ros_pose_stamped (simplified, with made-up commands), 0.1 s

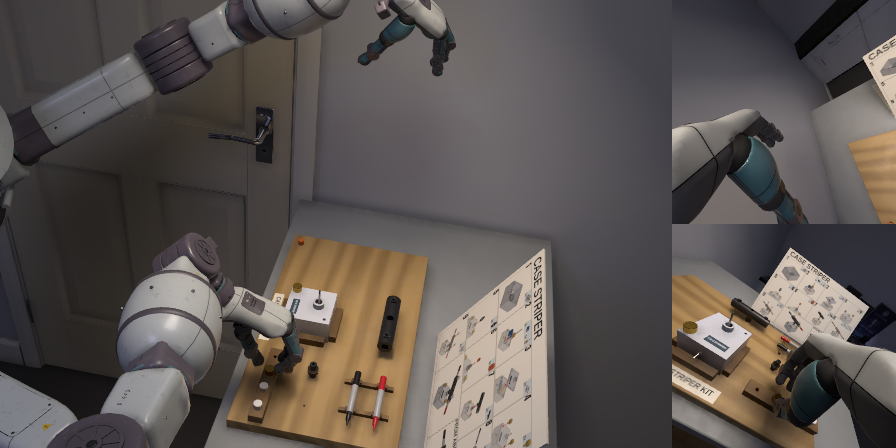R 661 -145 76, 8 -3 -100, 93 -35 9, 21, tips 21 37 153, 34 79 154, 9 79 154. L 940 195 477, -16 34 -93, -99 -4 16, 119, tips 21 14 152, 30 -130 154, 6 -130 154. Base. Camera 548 -1090 1157, 17 76 -63, 98 -17 6
right_pose: {position: {x: 0.6607, y: -0.1449, z: 0.0764}, orientation: {x: 0.823, y: 0.567, z: 0.025, w: 0.037}}
right_gripper: {position: 0.0214}
right_thumb: {thumb_x: 0.0213, thumb_y: 0.0373, thumb_z: 0.1527}
right_index: {index_x: 0.0341, index_y: 0.0792, index_z: 0.1541}
right_middle: {middle_x: 0.0089, middle_y: 0.0792, middle_z: 0.1542}
left_pose: {position: {x: 0.9397, y: 0.1948, z: 0.4770}, orientation: {x: -0.698, y: 0.691, z: 0.178, w: 0.065}}
left_gripper: {position: 0.1190}
left_thumb: {thumb_x: 0.0214, thumb_y: 0.0135, thumb_z: 0.1519}
left_index: {index_x: 0.0299, index_y: -0.1296, index_z: 0.1536}
left_middle: {middle_x: 0.0058, middle_y: -0.1301, middle_z: 0.1545}
base: {forward: 0.0000, left: 0.0000, turn_left: 0.000}

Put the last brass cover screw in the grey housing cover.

right_pose: {position: {x: 0.6596, y: -0.1440, z: 0.0634}, orientation: {x: 0.823, y: 0.567, z: 0.021, w: 0.037}}
right_gripper: {position: 0.0217}
right_thumb: {thumb_x: 0.0215, thumb_y: 0.0372, thumb_z: 0.1528}
right_index: {index_x: 0.0341, index_y: 0.0791, index_z: 0.1542}
right_middle: {middle_x: 0.0087, middle_y: 0.0799, middle_z: 0.1546}
left_pose: {position: {x: 0.9395, y: 0.1948, z: 0.4771}, orientation: {x: -0.698, y: 0.691, z: 0.178, w: 0.065}}
